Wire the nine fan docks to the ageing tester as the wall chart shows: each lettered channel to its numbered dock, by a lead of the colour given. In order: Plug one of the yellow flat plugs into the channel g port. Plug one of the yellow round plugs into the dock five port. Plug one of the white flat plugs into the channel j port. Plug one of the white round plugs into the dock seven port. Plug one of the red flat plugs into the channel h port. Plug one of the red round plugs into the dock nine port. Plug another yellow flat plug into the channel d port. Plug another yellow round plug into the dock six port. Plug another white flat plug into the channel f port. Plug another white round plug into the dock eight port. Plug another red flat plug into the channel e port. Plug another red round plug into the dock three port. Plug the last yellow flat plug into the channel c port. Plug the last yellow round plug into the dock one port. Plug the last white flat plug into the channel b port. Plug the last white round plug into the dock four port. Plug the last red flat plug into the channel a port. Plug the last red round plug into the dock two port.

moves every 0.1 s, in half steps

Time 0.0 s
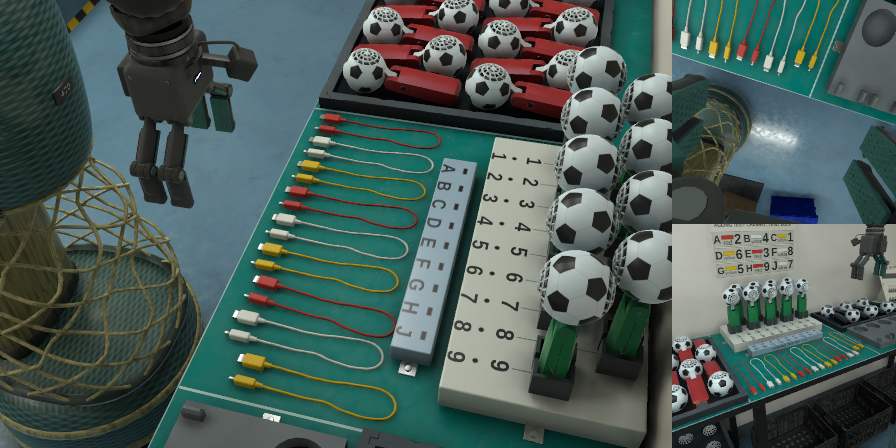C546 R455639404500600501473501404112e377547490

hold
B500500506
B500500521
R503500503 B500500538
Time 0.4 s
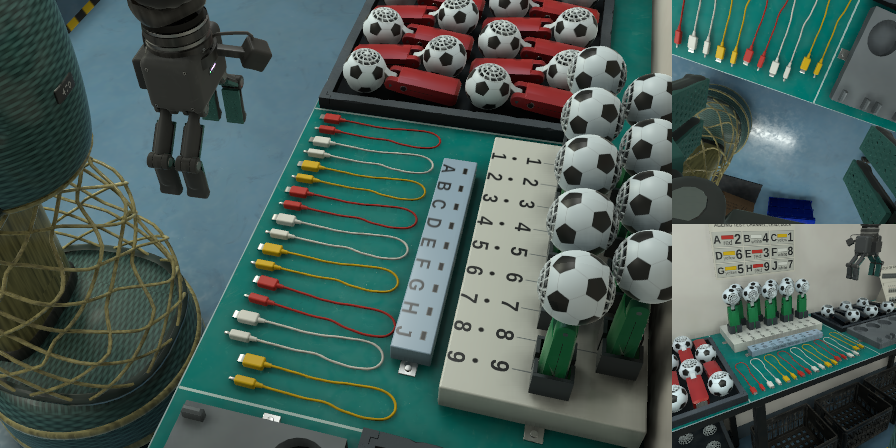C546 R460639410500600501478501403112e378547492

R505500505 B500500549
B500500549
B500500539
B500500521
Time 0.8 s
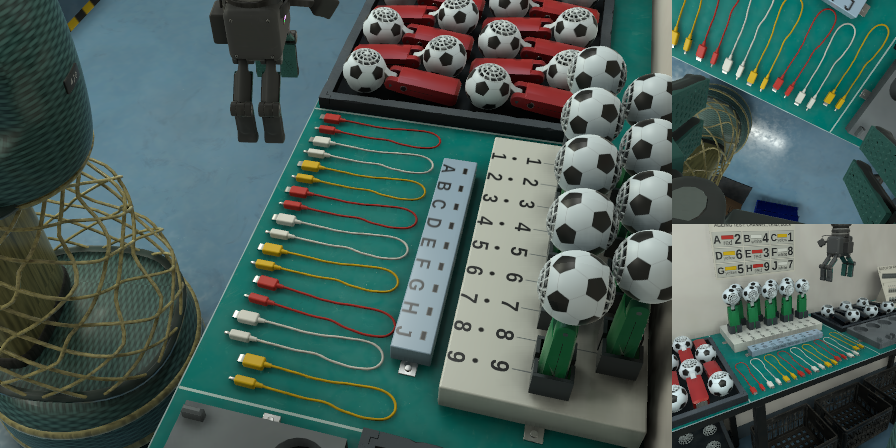C546 R475639429500600500490500400112e383547500

hold
R497500497
hold
hold
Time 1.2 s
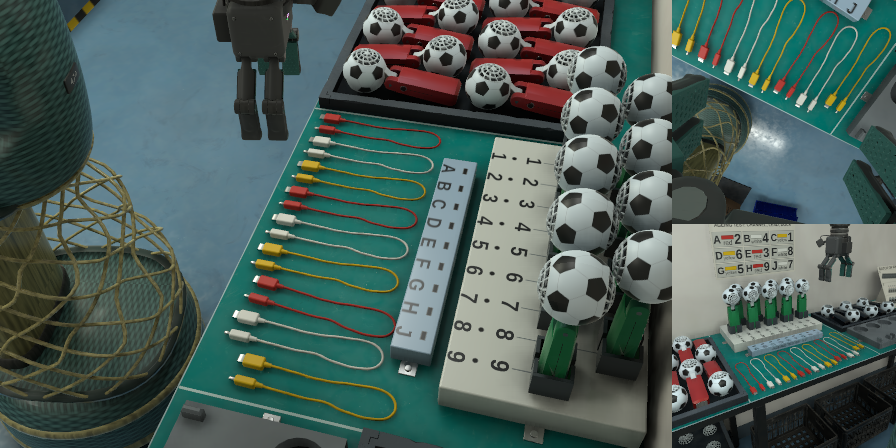C546 R475639429500600501491501400112e384547500

R513534505499504498500
R526570510499508496500
R534590512499512494500
R534592512498514493500e549524510
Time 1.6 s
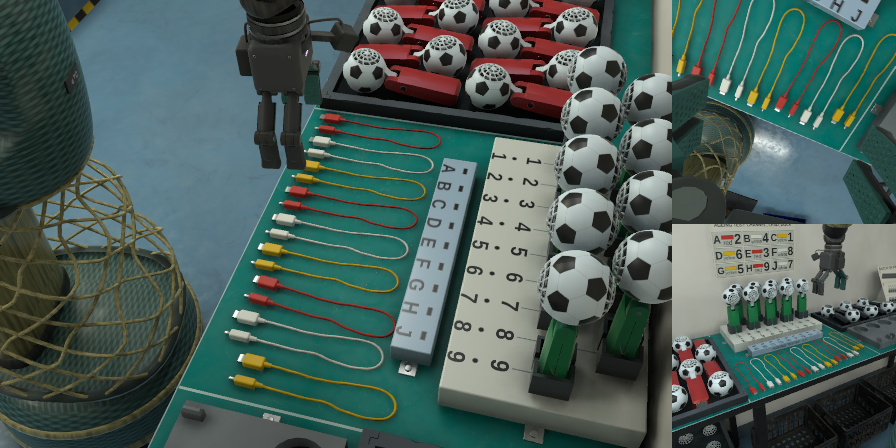C546 R480652431503600500485501401112e389550500

R532590512498514493500e543518494
R534588512498514491500e531510473
R529578509500510492500e530512478
R523562508499508494500e529516491
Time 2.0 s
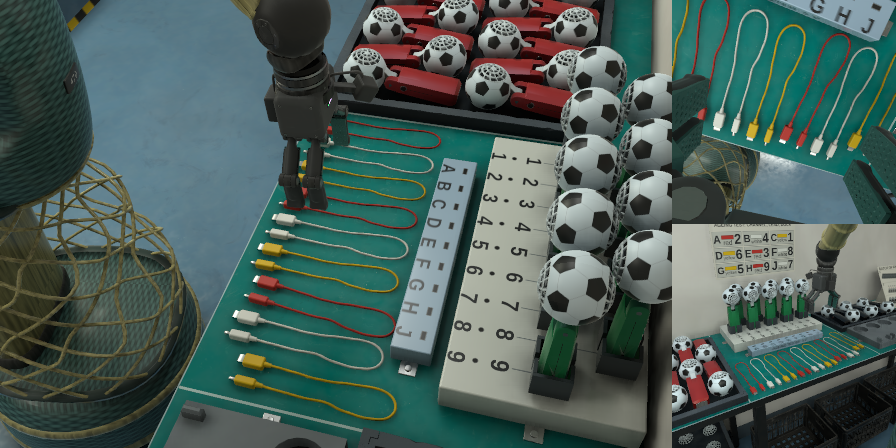C546 R487673433507600499475501403112e398554497

R513534507
R505510505
R500498502
hold
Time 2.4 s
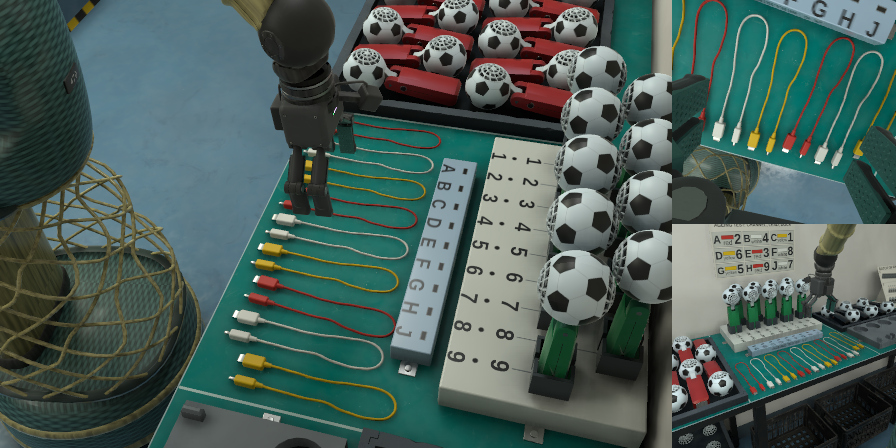C546 R488675434509600498473500404112e401555497

R500500500
R500500500
R492504490502500507460
R478510472506502518460
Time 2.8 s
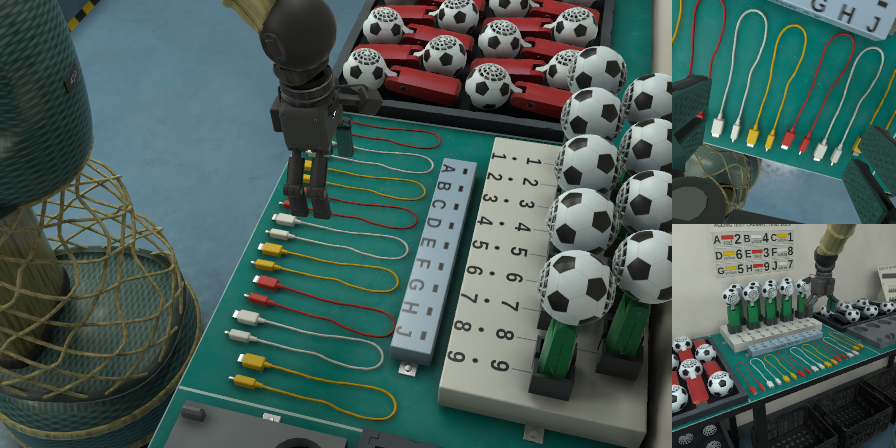C546 R487676433505600499473501404102e401555496

R470518456508502527460
R468520451511502531460
R468518453510502533463
R470516456510504533500
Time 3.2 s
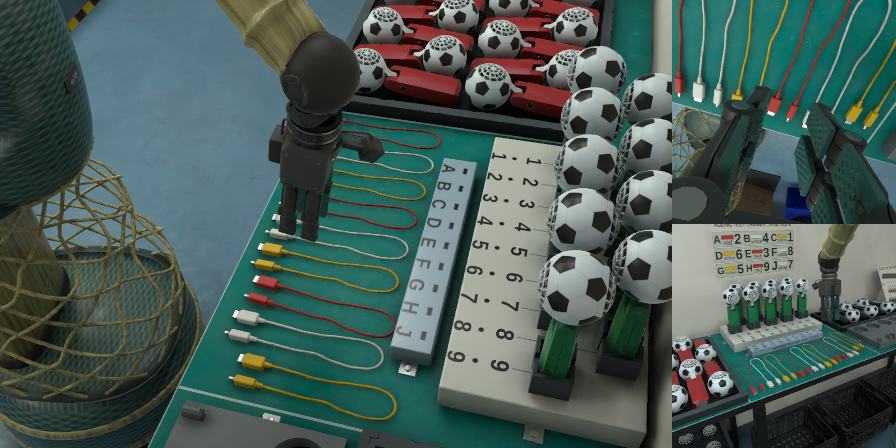C546 R480680422481598507471501404032e411560486

R471518456512504536500
R472518454512502536500e559544452
R475518457510502535500
R477516459510504535500
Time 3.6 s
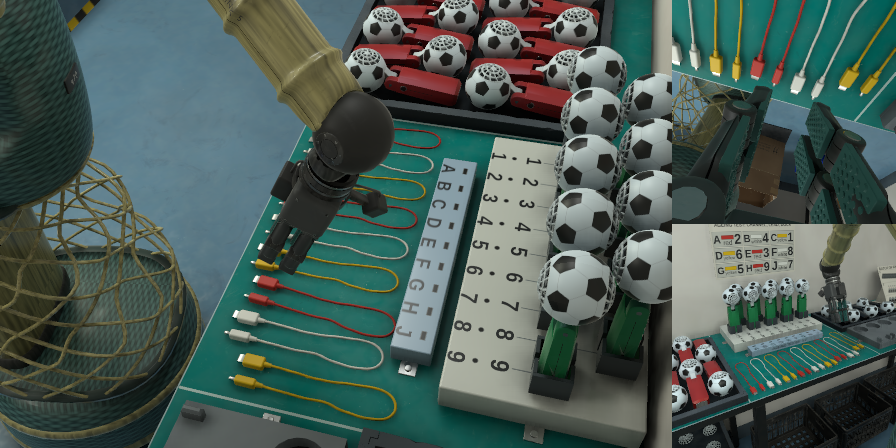C546 R474684412457589516469502405032e423569476

R475518459512502534500
R475520457512502534500
R475522457512502536500
R477524459510502535500
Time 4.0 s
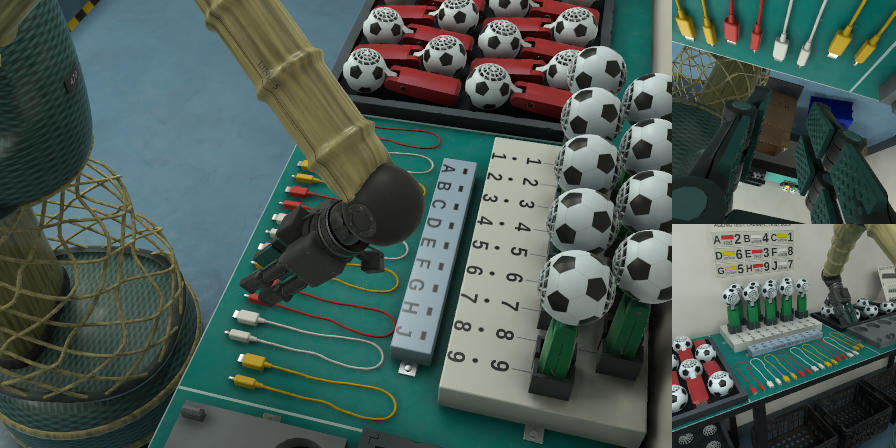C546 R469688403436573524466502406032e433580464

R479530460510504533500
R480538462512504534500
R485550470512502534500
R491562479510502533500
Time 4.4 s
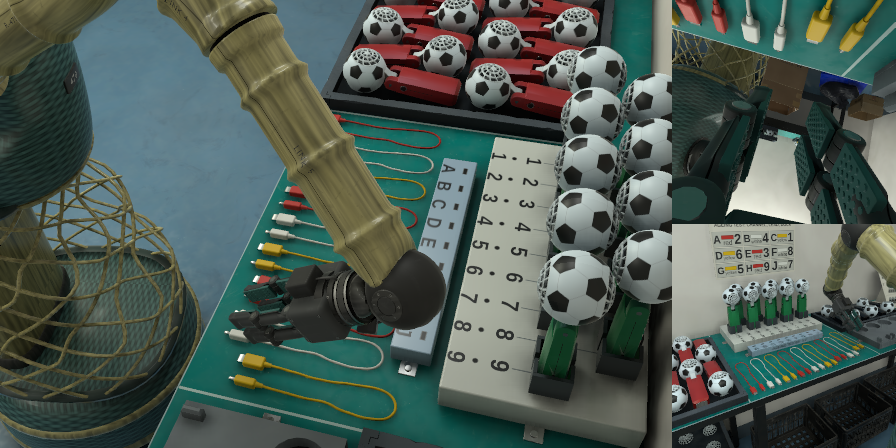C546 R465698395420552532464501407032e443596452

R497562489509502529500e546588472
R501554496506500518500
R500536500502500509500
R498514501
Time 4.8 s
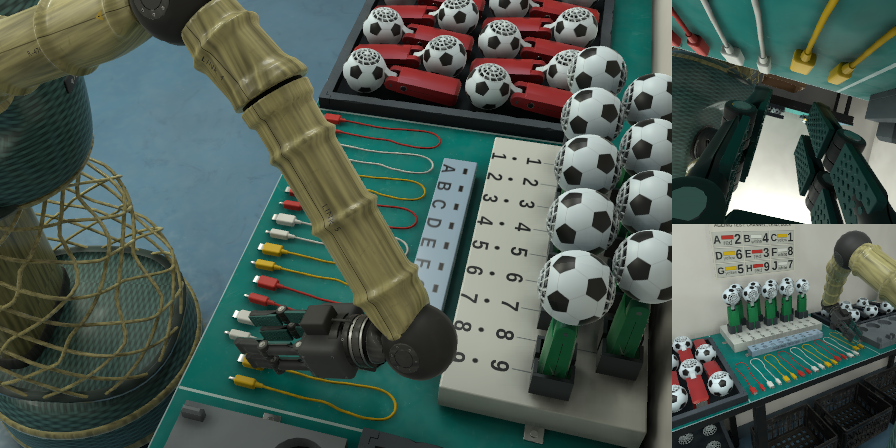C546 R465708394415540534463500407032e451611447

hold
R501500502
hold
R500508502500496500492
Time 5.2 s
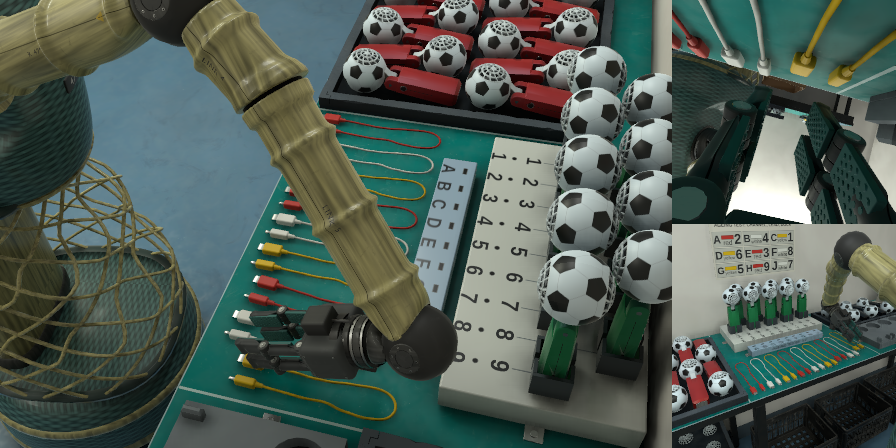C546 R465708394415541534463500407032e451611447

R498522501500492500500
R498530501500490500500
R500532502500492500500
R500528502500494500500
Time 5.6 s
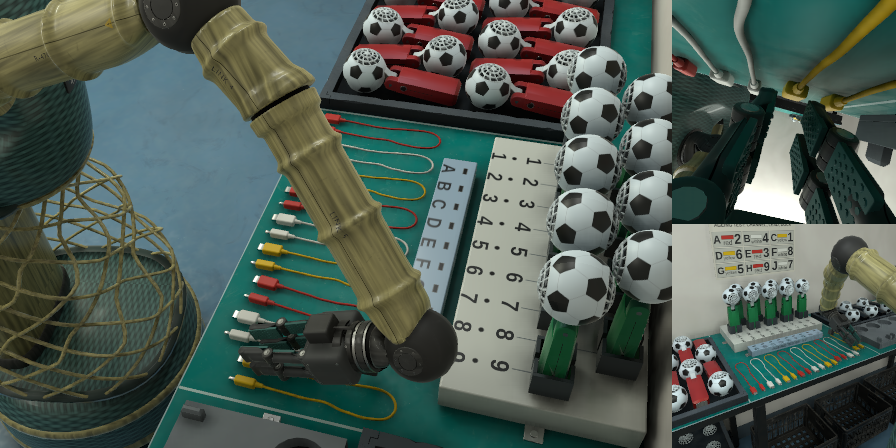C546 R465715394413540528469500405024e453614448

R496522499
R498514500500500498500
hold
hold
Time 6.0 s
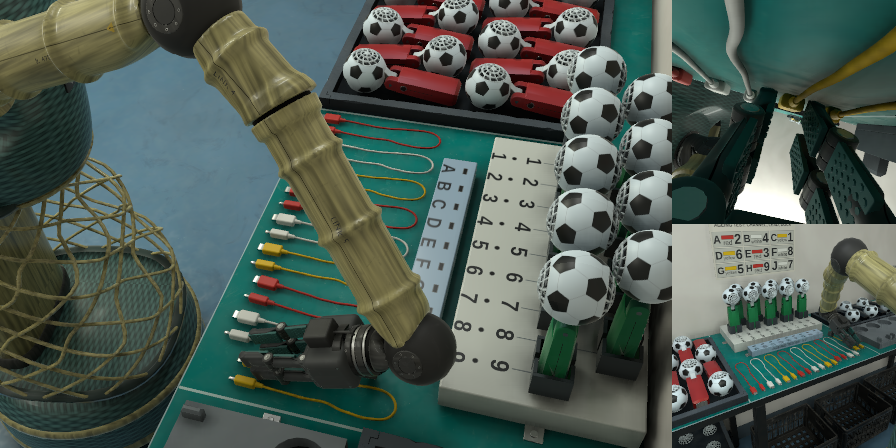C546 R465716394413540528470500405024e453616447

R500504500
R498502500500500500490
R498502500500500500490
R498502500500500498490
R500502502499500498491
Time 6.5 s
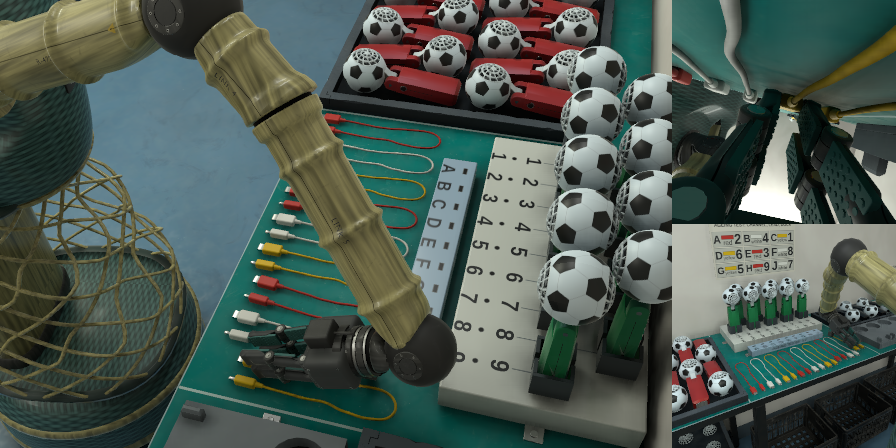C546 R465716394413540528470500405017e453616447

R500502502498500500491
R500502500500500500491
hold
R500502502
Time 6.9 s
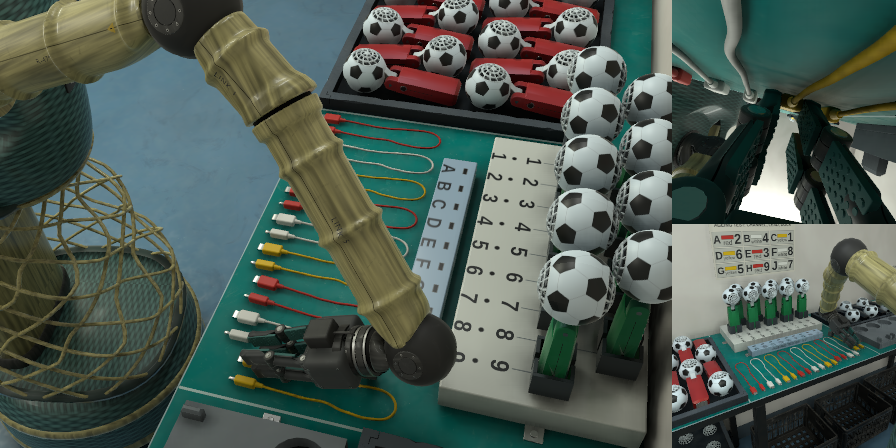C546 R465716394413540528470500405017e453616448

hold
hold
R506474499499500494500
R515446497497500489500
R519424498493500478500e470432522
